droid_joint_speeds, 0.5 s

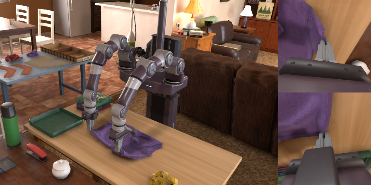R joints -10 49 38 66 -1 25 -80, 495 -116 835, 3 0 -100, 100 0 3, 5. L joints -1 62 23 53 0 41 -89, 578 180 866, 3 0 -100, 100 0 3, 3. Torso joints 788. Base. Camera 1469 932 1711, -75 -53 -40, -60 80 5

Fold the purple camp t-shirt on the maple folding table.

[-0.02, -0.19, 0.10, 0.18, -0.03, -0.14, 0.05, 0.92, 0.00, -0.49, 0.25, 0.46, 0.00, -0.25, 0.00, 0.98, 0.000, 0.000, 0.000, 0.000]
